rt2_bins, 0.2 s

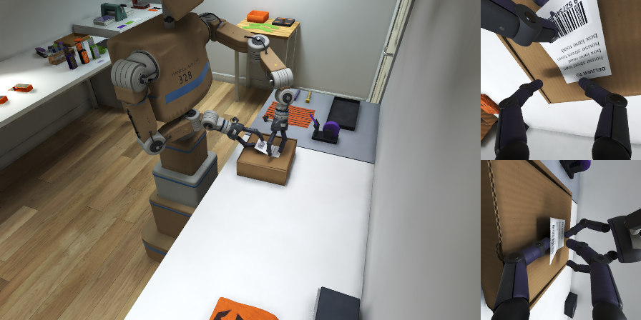R 393 11 119, 85 29 -43, 45 2 89, 22, tips 0 -23 147, 0 16 147. L 476 -14 108, 2 -34 -94, 35 88 -31, 59, tips 0 38 146, 0 -38 147. Base. Camera 731 -1049 947, -29 71 -64, 93 38 0

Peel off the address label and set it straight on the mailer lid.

0 120 127 128 128 129 132 217 128 129 127 128 128 128 128 128 128 128 128 128 125 128 128 128 128 128 128 128 128 128
